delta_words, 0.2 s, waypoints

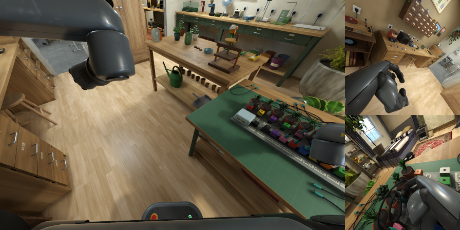R 669 456 271, 37 44 82, 81 27 -52, 4, tips 18 32 107, 25 62 109, 6 44 75, -13 40 67. L -255 182 371, -21 40 89, 90 -27 33, 5, tips 17 -31 108, 25 -61 109, 6 -44 75, -13 -40 66. Base. Head -1 47. Camera 527, 0 74 68, 100 0 0

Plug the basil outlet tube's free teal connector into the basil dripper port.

R near 1 tipnear 1 open 1t500499500i500500500m500501500r500500500 L right 0 close 1t500500500i501500500m500500500r500500500 B500500500
